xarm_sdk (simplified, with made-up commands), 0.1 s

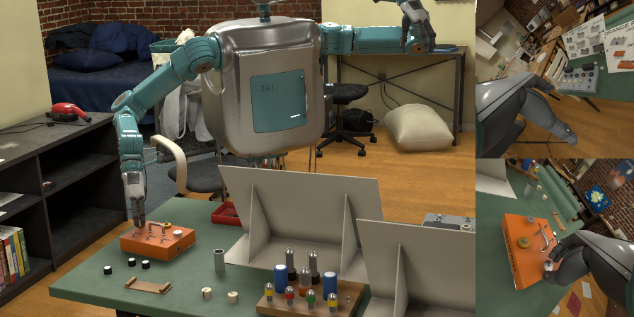R 276 -545 76, -1 -1 -100, 94 -33 -1, 30, tips 15 25 124, 23 69 125, 7 70 126. L 415 315 492, 0 0 -100, -100 0 0, 96, tips 15 12 123, 21 -106 124, 4 -106 125. Base. Camera 1996 -953 807, -88 37 -31, 41 91 -6
right.set_servo_cartesian([275.6, -545.0, 75.7, -179.4, 0.5, 70.8])
right.set_gripper_position(262)
right.move_thumb(15.3, 24.6, 124.3)
right.move_index(23.5, 68.9, 125.1)
right.move_middle(6.8, 69.5, 125.8)
left.set_servo_cartesian([414.6, 315.0, 491.8, 180.0, -0.1, -90.0])
left.set_gripper_position(850)
left.move_thumb(15.2, 12.0, 123.1)
left.move_index(21.2, -105.7, 124.2)
left.move_middle(4.1, -106.2, 125.3)
base.move(0.0, 0.0, 0.0)

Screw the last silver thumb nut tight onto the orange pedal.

right.set_servo_cartesian([276.8, -546.2, 76.0, -179.6, 0.2, 92.0])
right.set_gripper_position(264)
right.move_thumb(15.3, 24.8, 124.3)
right.move_index(23.4, 68.8, 125.2)
right.move_middle(6.8, 68.9, 125.9)
left.set_servo_cartesian([414.9, 315.3, 491.7, 180.0, 0.0, -90.0])
base.move(0.1, 0.0, 0.0)
